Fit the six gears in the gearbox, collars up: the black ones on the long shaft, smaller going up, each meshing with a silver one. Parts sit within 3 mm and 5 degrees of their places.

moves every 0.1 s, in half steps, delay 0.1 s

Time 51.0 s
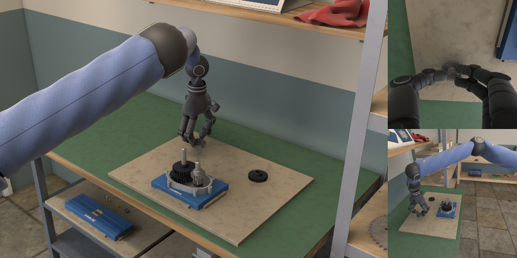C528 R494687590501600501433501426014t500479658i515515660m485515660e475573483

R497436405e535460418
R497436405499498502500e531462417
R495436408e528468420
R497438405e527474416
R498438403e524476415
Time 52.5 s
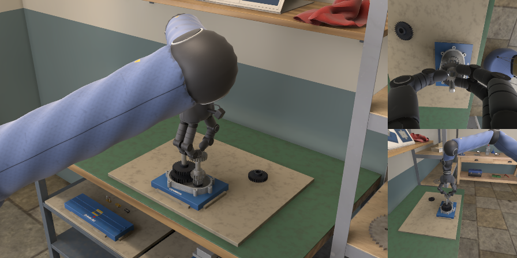C528 R494668533500600500434500425014t500479659i515515660m485515660e493564426

hold
hold
hold
hold
hold
R496498499
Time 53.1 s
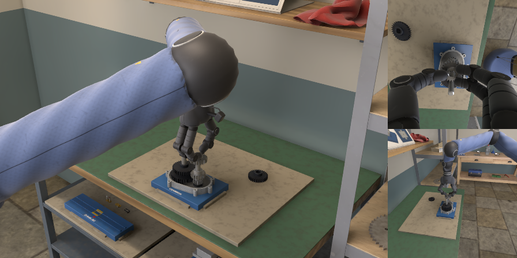C528 R494668533499600500434499425014t500479659i515515660m485515660e493564426

R493500498
R495504497
R498508499
R498510499
R495508497
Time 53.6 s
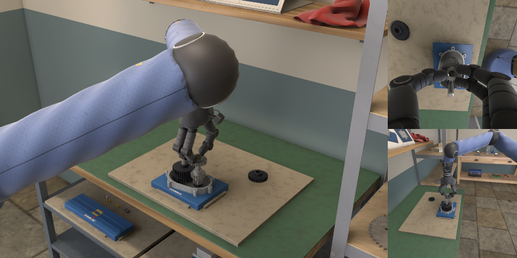C528 R493671533500600500434500425014t500479658i515515660m485515660e494565426

R495502497
hold
hold
hold
R498502499
R498510499
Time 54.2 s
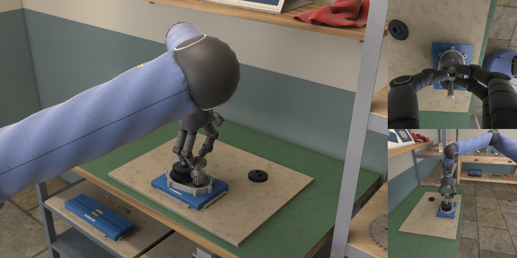C528 R493672533500600500434500425014t500479658i515515660m485515660e494566426

R498516499
R498516499
R498510499
hold
hold
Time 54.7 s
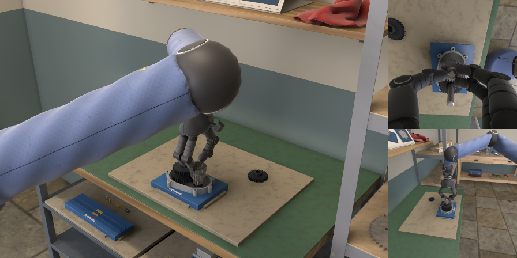C528 R493676533500600500434500425014t500479658i515515660m485515660e495568427

hold
hold
R498494499t500513493i500488494m500489494
Rt500506497i500495497m500495497
R496492499t500499500i500501500m500501500
R496490499t500498500i500502500m500502500
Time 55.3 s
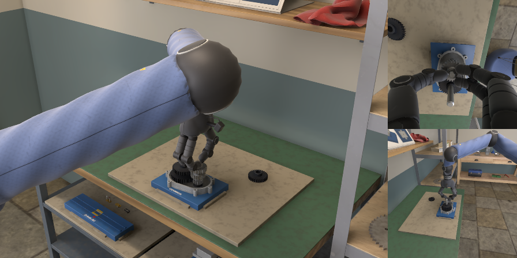C528 R493676533499600500434499425014t500478659i515515660m485515661e495568427

R498490499t500497500i500504500m500504500
R498490499t500494500i500507500m500508500
R498480499t500487502i500514500m500515500
R500472500t500491501i500513500
R514474506
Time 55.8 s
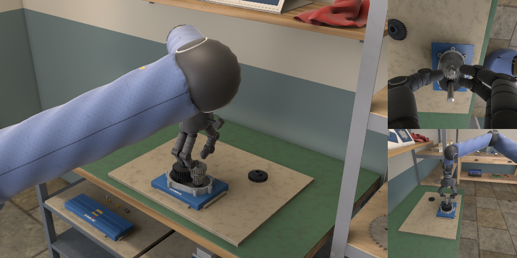C528 R493672533500600500434500425039t500467660i515528661m485529661e494566426

R531484514t500500499
R550496522
R562506529e495502535
R573514532e493504543
R578522535501500498500
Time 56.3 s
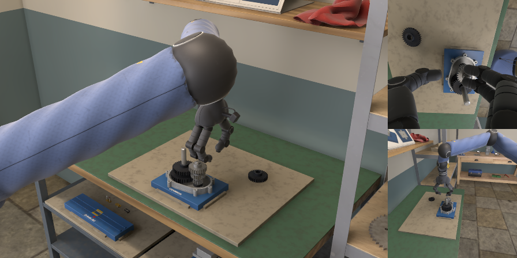C528 R508672540499600499434499425043t500467659i515532661m485532661e493566434

R580530534
R582538535
R582542535
R580542534
R571536530
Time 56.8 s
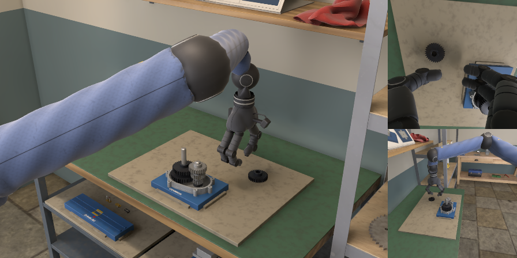C528 R533684550499600499434499425043t500467659i515532661m485532661e491572449

R559532525
R538524517
R519518507e494514524
R504506501501502498500e497508513
R499498498501502498500
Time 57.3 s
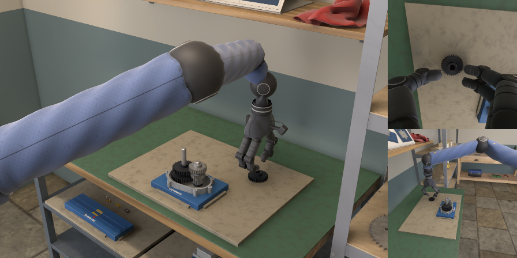C528 R540689554500600500434500425043t500467659i515532661m485532661e490576458

hold
hold
hold
R498522499t500510500i500491500m500491500e509538510
R499544498t500514500i500487500m500487500e513556511
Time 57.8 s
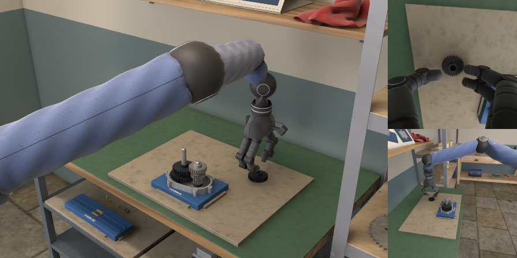C528 R540691554500600500433501425038t500469659i515530661m485530661e491579457

R501540498i500487500m500487500
R499514498t500507499i500488499m500488499
Rt500505500i500494499m500494499
Rt500494499i500499499m500499499
Rt500500497i500496497m500495497
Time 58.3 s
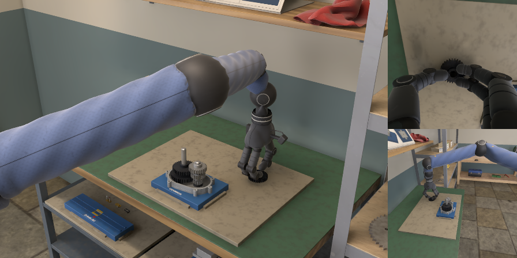C528 R541696553500600500433500425016t500479659i515517661m485517661e492583457

Rt500506494i500492495m500491495
Rt500511493i500489494m500489493
Rm500489494
Rt500513494i500487495m500486494
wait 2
Rt500514493
